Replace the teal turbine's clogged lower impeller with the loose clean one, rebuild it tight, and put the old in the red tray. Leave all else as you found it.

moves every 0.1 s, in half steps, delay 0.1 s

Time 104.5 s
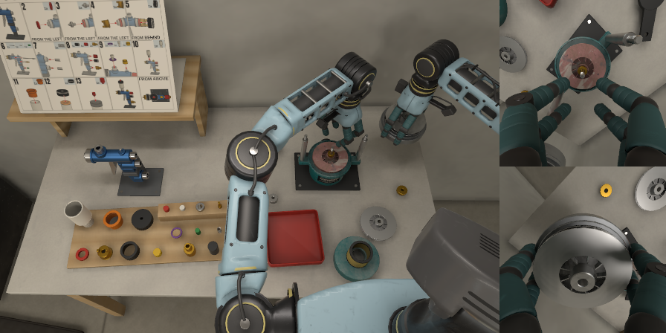C559 R591707400499600500437500422104t519440632i519561632m481560632r481440632e629654333 L548708394500600499439501579030t518523631i519477631m481477631r481523631e491650341

R508660496t498521503i502467503m502467503r502533503 L506538500
R499656496i502467503m502467503r502533503 L501518498
R497638495i502467503m502467503r502533503
R497616495i502467503m502467503r502533503e476552503
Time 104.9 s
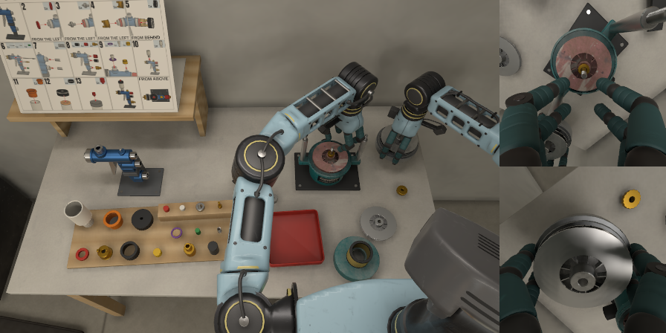C559 R593735400500600500447500415104t519440632i519561632m481560632r481440632e629668333 L550714395500600500442500581030t518523631i519477631m481477631r481523631e494655342

R497584497i502467503m502467503r502533503
R497554497t498522503i502467503m502467503r502533503
R497530497i502467503m502467503r502533503
Ri502467503m502467503r502533503
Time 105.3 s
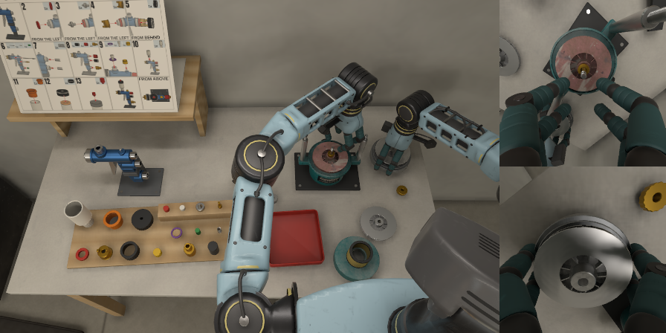C559 R593746400500600500447500415104t519440632i519561632m481560632r481440632e627672334 L550714395500600500442500581030t518523631i519477631m481477631r481523631e494654342

Ri502467503m502467503r502533502
Ri502467503m502467503r502533502
Ri502467503m502467503r502533503
Ri502467503m502467503r502533503
Ri502467503m502467503r502533503
Ri502467503m502467503r502533503
R497496497i503467503m503467503r503533502 L497498497
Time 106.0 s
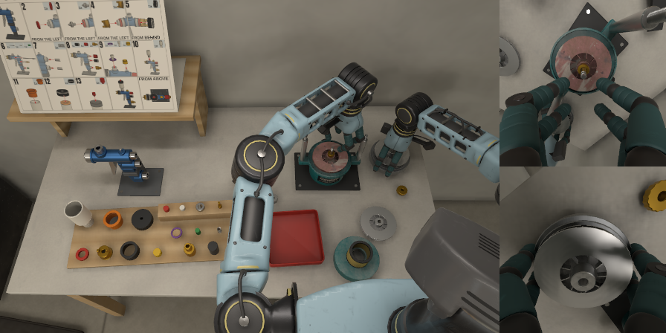C559 R593747400500600500447500415104t519440632i519561632m481560632r481441632e627673334 L550714395500600500442500581030t518523631i519477631m481477631r481523631e494654342

Ri503467503m503467503r503533502 L495500496
Ri503467503m503468503r503533503
R497496497i503467503m503467503r503532503
Ri503467503m503467503r503532503
Ri503467503m503468503r503533502
Rt497522503i503467503m503468503r503533503
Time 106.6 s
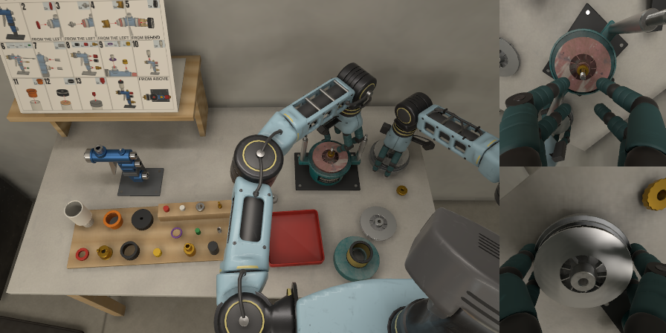C559 R593747400500600500447500415104t519440632i519561632m481561632r481441632e627673334 L550714395500600500442500581030t518523631i519477631m481477631r481523631e494654342

Ri503467503m503468503r503533503
R499500496i503467503m503468503r503532503 L499506496
R499508496i503467503m503468503r503532502 L499520497
R499514496i503467503m503468503r503532502 L499540497
R499518497i503467503m503468503r503532503 L499560497
R499514497t499511502i501483503m501484503r501516503 L499566497
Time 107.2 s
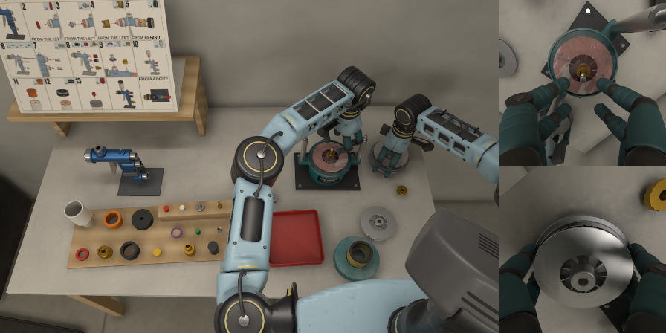C559 R593749400500600500447500415104t519440632i519561632m481561632r481441632e627673334 L550718395500600500442500581030t518523631i519477631m481477631r481523631e494656342

Rt501500500i500499500m500499500r500499500 L499556497
Rt500498500i500502500m500502500r500498500 L497538497
Rt500496500i500504500m500504500r500496500 L497520495
Rt499490497i500509497m500510497r500491497
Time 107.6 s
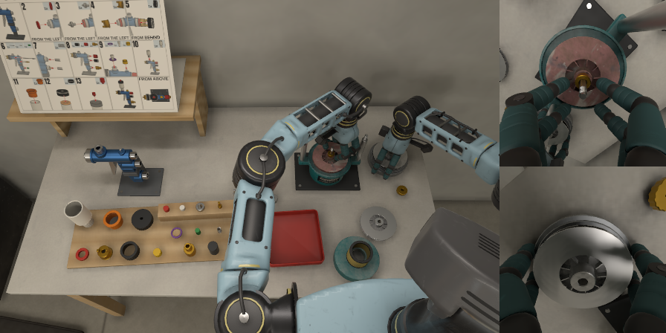C559 R593750400500600500447500415109t520438631i519564631m481563631r481438632e626674334 L550726395500600500442500581030t518523631i519477631m481477631r481523631e495660342

Rt499489496i500510496m500510496r500489496
Rt499492497i500506497m500506497r500492496 L499500497t500495500i500505500m500505500r500495500
R501498498t500497498r500496498
L499500497t500495500i500505500m500505500r500495500
